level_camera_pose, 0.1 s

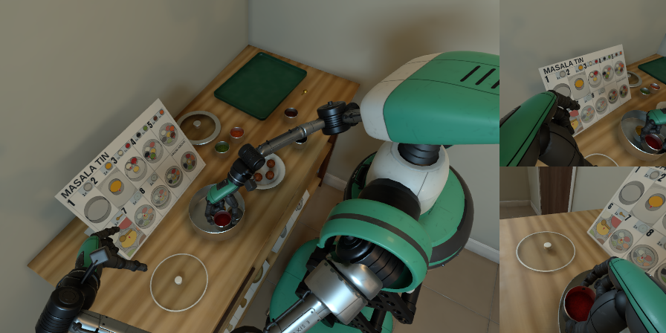R -84 916 463, 6 91 -40, -99 0 -15, 33, tips 15 13 124, 16 78 126, 6 45 63, -10 42 56, -22 42 51. L -268 700 285, 46 79 41, 67 0 -74, 72, tips 15 12 123, 15 -106 124, 6 -44 75, -10 -40 66, -21 -39 60. Base. Camera 999, 0 81 59, 100 0 0
R479729366506591460401500485033t500500500i500500500m500500500r500500500l500500500 L433675321546579541567500426072t500500500i500500500m500500500r500500500l500500500 B500500500

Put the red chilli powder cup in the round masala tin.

R479734366506591460401500485017t501515498i501484498r500500501 L433675321546579541567500426071m500501500l501500500
